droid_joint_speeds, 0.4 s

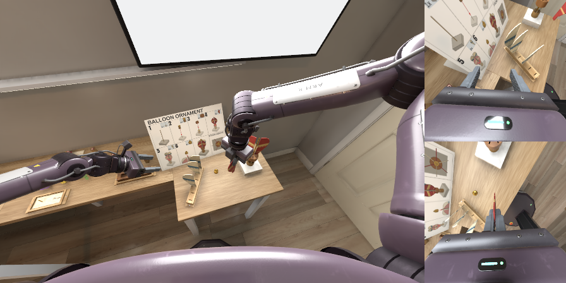R joints 118 25 -126 110 -60 14 39, 443 -108 234, 1 -1 -100, -74 -68 0, 2. L joints 93 79 -124 109 -19 13 -117, 490 248 177, 41 -60 -69, -82 -57 0, 68. Torso joints 791. Base. Camera 133 -2 738, 65 -3 -76, -5 -100 0

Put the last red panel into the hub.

[0.05, 0.62, -0.02, -0.15, -0.29, 0.03, -1.81, 1.00, -0.01, 0.00, 0.00, -0.01, 0.01, 0.01, 0.00, 0.38, 0.003, 0.000, 0.000, 0.000]
